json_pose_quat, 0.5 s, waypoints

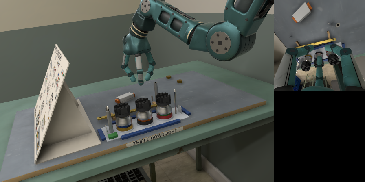R 468 255 958, 0 0 -100, -63 -78 0, 37, tips 0 -27 153, 23 13 152, -23 13 152. Base. Camera -315 391 1219, 92 -14 -36, -19 -97 -11
{"arm": {"position": [0.468, 0.255, 0.958], "rotation": [0.000, -0.943, 0.332, 0.001], "gripper": 0.037, "thumb": [0.000, -0.027, 0.153], "index": [0.023, 0.013, 0.152], "middle": [-0.023, 0.013, 0.152]}, "base": [0.000, 0.000, 0.000]}

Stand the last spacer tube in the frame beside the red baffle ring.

{"arm": {"position": [0.529, 0.187, 0.958], "rotation": [0.000, -0.906, 0.424, -0.001], "gripper": 0.036, "thumb": [0.000, -0.026, 0.152], "index": [0.023, 0.013, 0.153], "middle": [-0.023, 0.014, 0.152]}}
